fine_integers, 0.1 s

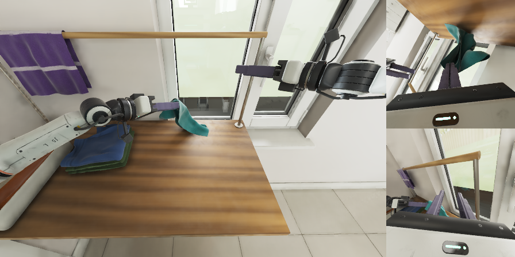R 637 -166 289, 70 69 -19, 60 -71 -37, 42. L 625 70 159, 63 -70 -34, 46 68 -57, 2. Base. Head 0 42. Camera 154 0 468, 74 0 -67, 0 -100 0
63660,-16622,28904,-19623,-3865,-13801,4241,62542,6988,15928,1918,20369,-9752,197,0,0,0,2,7336

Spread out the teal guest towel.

63553,-16611,25020,-19751,-3008,-13305,4241,62540,6965,15930,1928,20362,-9756,0,-14,1,3,-22,7327
